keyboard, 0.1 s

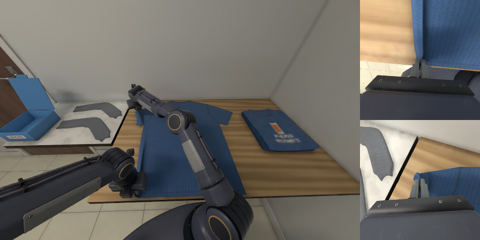R -297 500 668, -33 80 51, 87 5 49, 3. L -174 530 160, -2 100 0, 100 2 3, 4. Base. Head -22 42. Camera 560, 0 68 74, 100 0 0

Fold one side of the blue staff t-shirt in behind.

R> d6 r8 e1 x3 L> d2 r3 x4
